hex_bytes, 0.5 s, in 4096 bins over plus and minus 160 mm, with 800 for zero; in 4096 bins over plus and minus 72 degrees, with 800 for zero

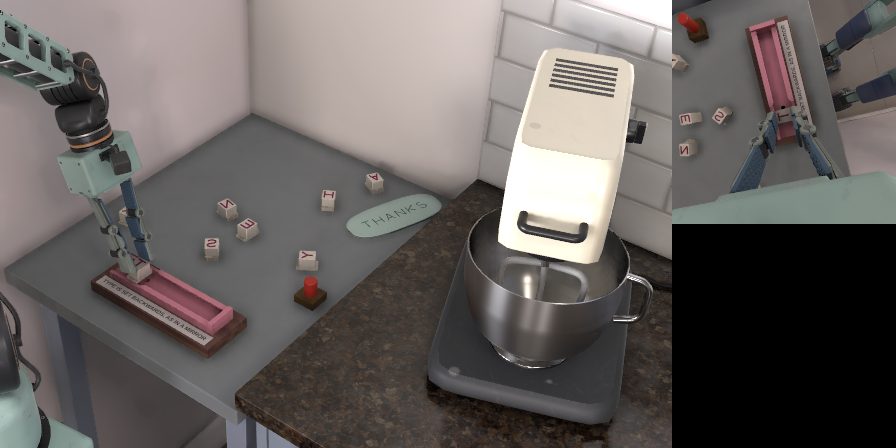R -271 987 1195, 27 94 -20, -59 0 -81, 25. Base. Camera 1903, 2 61 79, 100 -3 0

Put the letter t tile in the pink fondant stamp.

9A48078B8800800800E42800800800
